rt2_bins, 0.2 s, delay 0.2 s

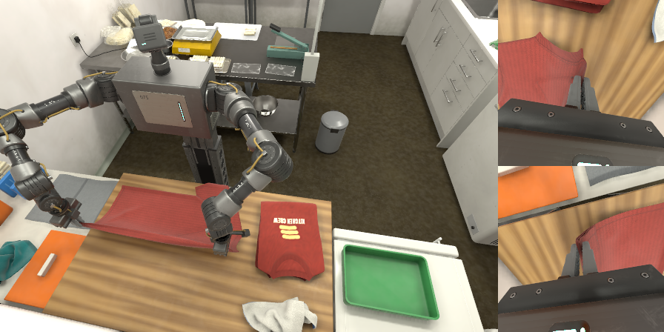R 538 -318 150, 0 0 -100, -100 -1 0, 8. L 530 324 149, -1 0 -100, 100 1 -1, 4. Base. Camera 857 511 1143, -59 -14 -79, -19 98 -3

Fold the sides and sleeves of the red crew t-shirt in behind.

0 140 128 117 128 128 128 237 140 128 116 128 128 128 255 128 128 128
